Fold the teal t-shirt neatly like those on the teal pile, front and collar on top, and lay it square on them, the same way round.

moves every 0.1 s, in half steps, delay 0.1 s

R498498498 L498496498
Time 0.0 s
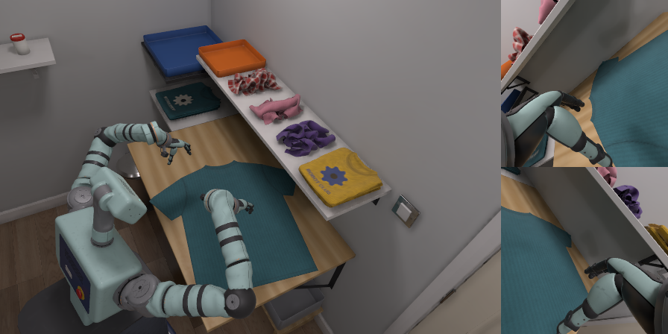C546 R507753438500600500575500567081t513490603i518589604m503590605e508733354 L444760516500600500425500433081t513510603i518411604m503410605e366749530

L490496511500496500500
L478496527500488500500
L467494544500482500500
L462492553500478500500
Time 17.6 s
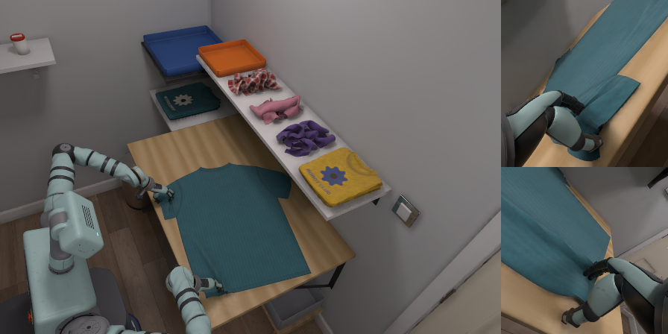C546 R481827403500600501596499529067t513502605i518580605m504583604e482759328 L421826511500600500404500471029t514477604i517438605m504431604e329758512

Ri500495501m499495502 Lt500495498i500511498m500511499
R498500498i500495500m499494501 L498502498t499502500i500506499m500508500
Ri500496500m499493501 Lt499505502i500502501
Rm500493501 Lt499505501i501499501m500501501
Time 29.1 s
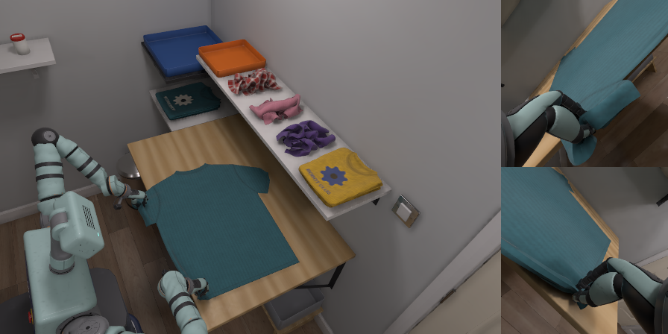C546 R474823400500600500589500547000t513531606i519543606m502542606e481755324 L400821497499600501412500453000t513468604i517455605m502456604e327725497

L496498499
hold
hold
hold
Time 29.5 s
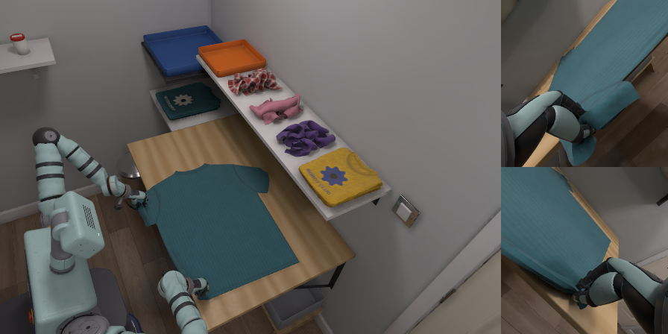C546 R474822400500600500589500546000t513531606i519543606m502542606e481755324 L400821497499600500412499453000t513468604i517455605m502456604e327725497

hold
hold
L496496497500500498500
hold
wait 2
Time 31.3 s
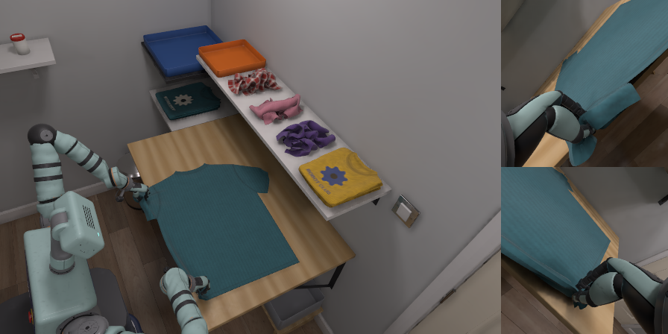C546 R475819401496600498589504546000t513531606i519543606m502542606e481752323 L404809499496600499412496453000t513468604i517455605m502456604e334710485

R512488504495502509500 L534462517497502506500e528486488
R511488506495502509500 L540464520497502506500e517506509
R513488508494500511500 L546468521495500507500e507528535
R515490508494500513500 L549470523495500509500t504472486e506546553
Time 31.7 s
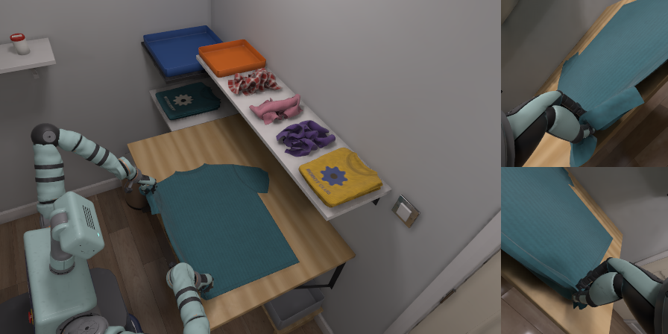C546 R478817402488599494588513545000t513531606i519543606m502542606e480751323 L413801504491600496412491454000t513468604i517456605m502456604e338710486

R517492507492500513500 L553474526495502509500e521548553
R517492507494500513500 L553480526495502507500m502508496e537540540
R510492503497500508500 L532486515497500504500e529522520
R502496498 Le513508508
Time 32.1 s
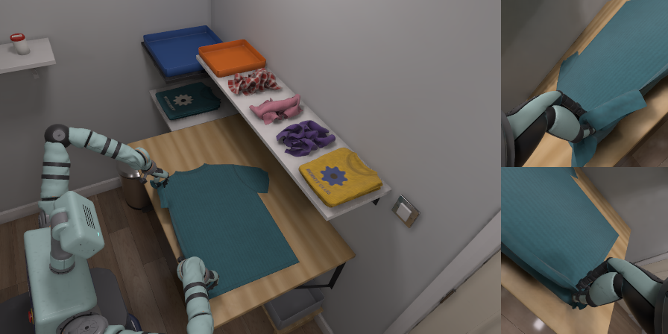C546 R481816404480597490587523544000t513531606i519543606m502542606e481751325 L423798509485599493412483455000t513468604i517455605m503456604e342717493

hold
hold
L498498498
hold
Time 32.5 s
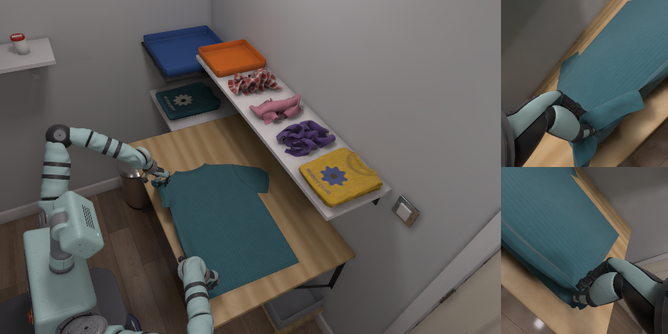C546 R481816403480597490587523544000t513531606i519543606m502542606e481750325 L423797508485599493412484455000t513468604i517455605m504456604e342718494

hold
R498498498
R498498498
hold
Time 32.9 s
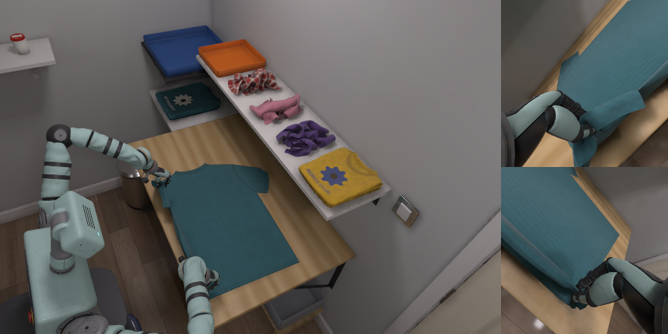C546 R481816403480597489587523544000t513531606i519543606m502542606e481751325 L424797509485599493412484455000t513468604i517455605m504456604e342718494

hold
hold
Le493526519
Le483550536
Le484556538
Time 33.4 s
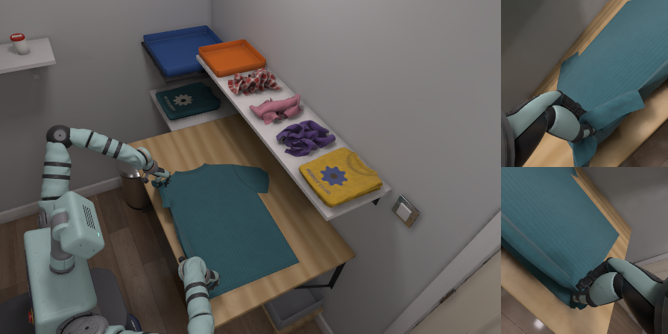C546 R481816403480597489587523544000t513531606i519543606m502542606e481751325 L424797508485599493412484455000t513468604i517455605m504456604e340724498

Le489548531
Le495542523
Le497536518
L499498496498500500500e500526512
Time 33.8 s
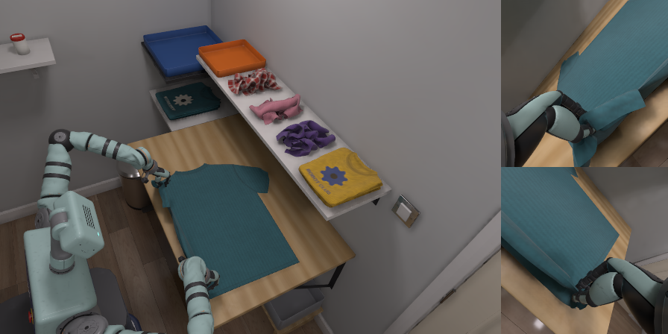C546 R481816403480597489587523544000t513531606i519543606m502542606e481751325 L424797509485599493412484455000t513468604i517455605m504456604e337732503

Le503524510
L498496498e503524510
Le503522508
hold
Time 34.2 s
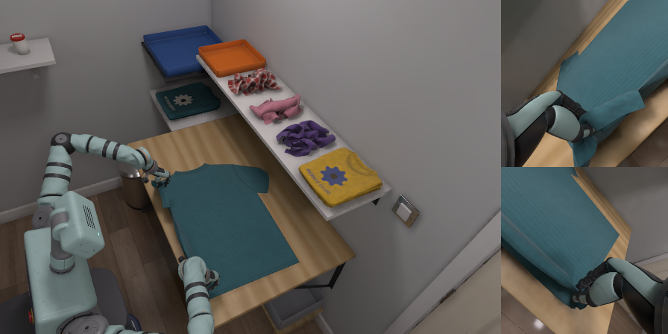C546 R481816404480597489587523544000t513531606i519543606m502542606e481751325 L423798509485599492412483455000t513468604i517455605m504456604e336738506

hold
hold
hold
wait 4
R508496503497502508500 L529494512497500506500
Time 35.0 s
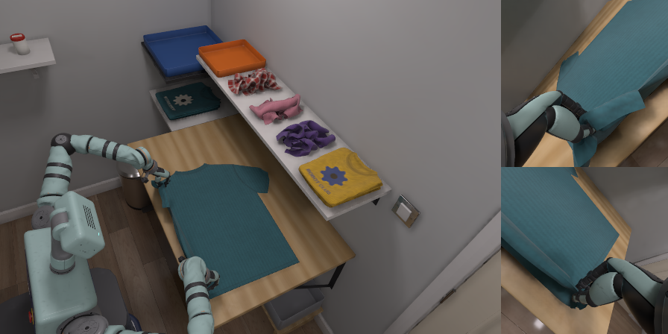C546 R481816403480597489587523544000t513531606i519543606m502542606e481751325 L424798508485599492412483455000t513468604i517455605m504456604e335739506

R517496509494502515500 L557494526494502511500
R523500509491500517500 L566498530494502511500
R521500507492500515500 L563500527497500510500
R510496503 L536498515
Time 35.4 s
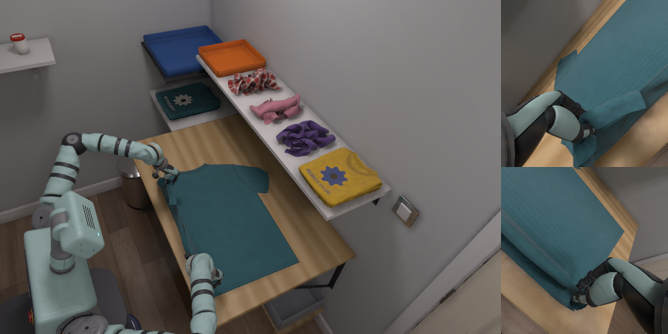C546 R484816405471594485584533542000t513531606i519543606m502542606e481751328 L433797513478597489413476457000t513468604i517455605m504456604e349737505

R500494500500500502500 L508496503
hold
L496496499500500500500
hold
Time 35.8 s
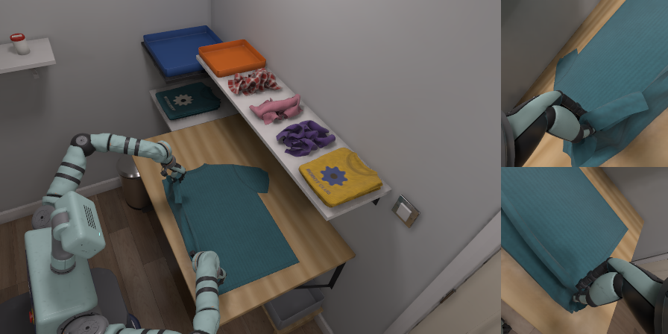C546 R485816406467593484583537542000t513531606i519543606m502542606e481751329 L438797515476597489414474457000t513468604i517455605m504456604e355736504

hold
hold
R496498497 L497496495
R493496495 L493496495 B502500500
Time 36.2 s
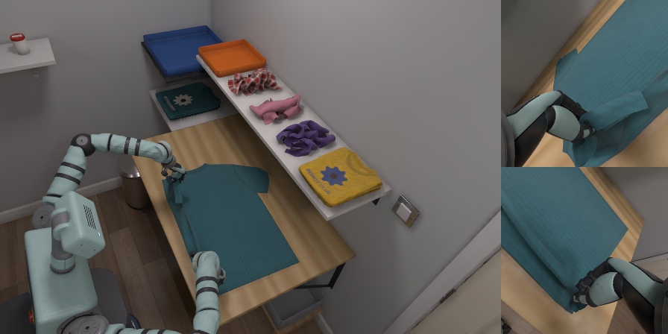C546 R486816406467593484583537542000t513531606i519543606m502542606e481751329 L438798516476596488414473457000t513468604i517455605m504456604e355736504

R491496493 L489496492 B505500500
R491498493 L489498492 B506500500
R487500492 L487498492 B508500500
R481498489 L481496489 B510500500
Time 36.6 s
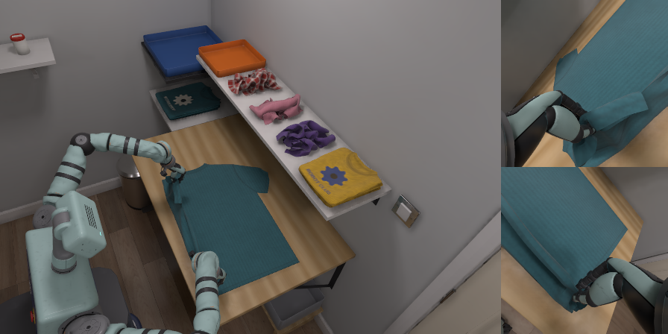C546 R486816405467593484583537542000t513531606i519543606m502542606e483751329 L438798515476596488414473457000t513468604i517455605m504456604e355736505

R479496489 L480496487 B511500500
R478496487 L478496487 B512500500
R478496485 L476496486 B513500500
R476498484 L476496484 B514500500
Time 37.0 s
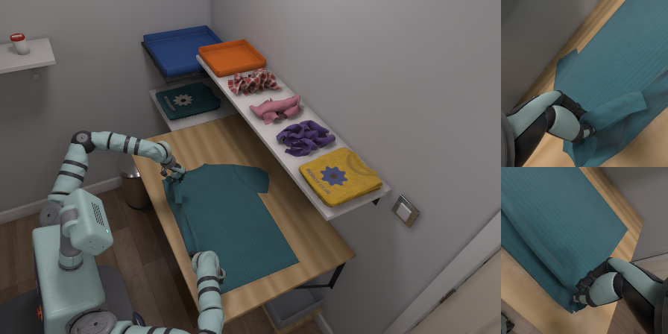C546 R486816406467593484583536542000t513531606i519543606m502542606e488751329 L438798516476596488414474457000t513468604i517455605m504456604e354736509

R472498484 L474496484 B515500500
R472498484 L472498482 B515500500
R472498484 L470498482 B515500500
R470496482 L470496484 B516500500
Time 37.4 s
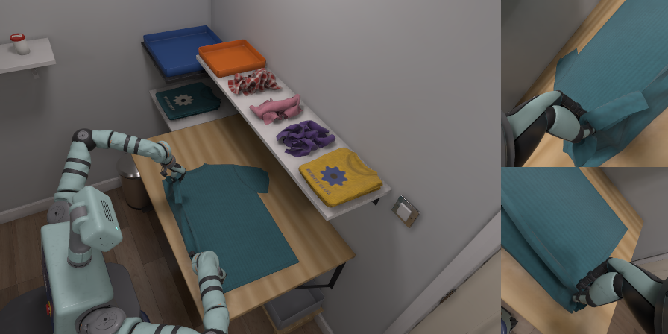C546 R486816406467593484583536542000t513531606i519543606m502542606e492750330 L438798515476596488414474457000t513468604i517455605m504456604e354737512

R472496484 L472496484 B516500500
R474498484 L474496482 B516500500
R474498484 L474496484 B515500500
R474496484 L474496484 B514500500
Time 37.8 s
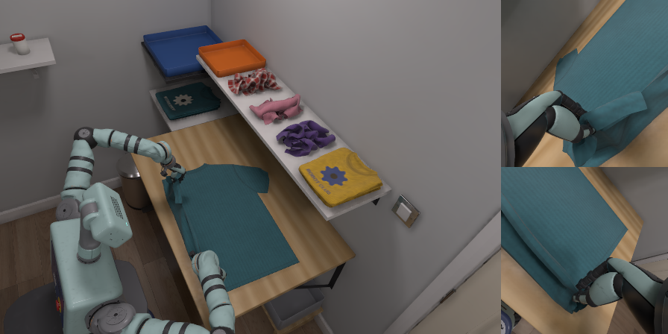C546 R486816406467593484583536542000t513531606i519543606m502542606e497750331 L438798515476596488414474457000t513468604i517455605m504456604e354738515

R474496484 L474496484 B513500500
R478496487 L478496487 B512500500
R481498489 L479496489 B511500500
R483498490 L483496490 B510500500
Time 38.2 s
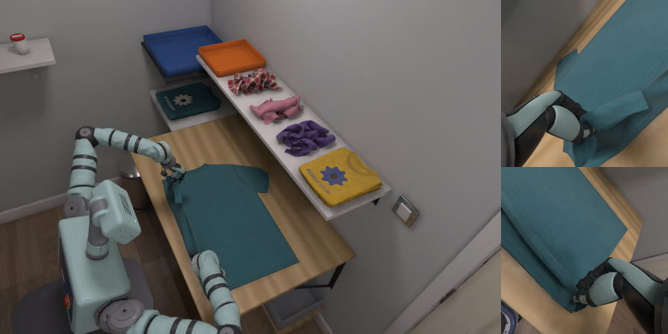C546 R486816406467593484583536542000t513531606i519543606m502542606e502749333 L438798515476596489414474457000t513468604i517455605m504456604e354739518

R485498490 L485498490 B508500500
R489496492 L487496492 B506500500
R491496495 L491496493 B504500500
R493498495 L495496495 B502500500
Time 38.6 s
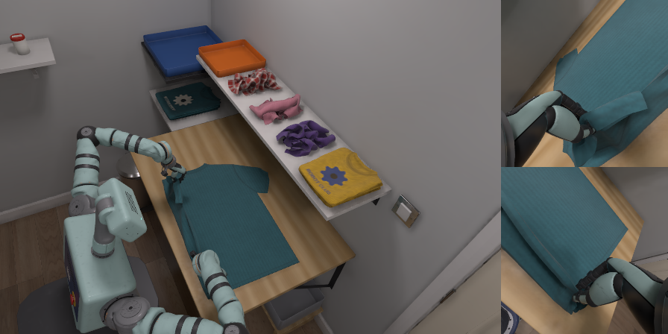C546 R486816406467593484583537542000t513531606i519543606m502542606e505749334 L438798516476596488414473457000t513468604i517455605m504456604e354740520

L496496497
hold
hold
hold
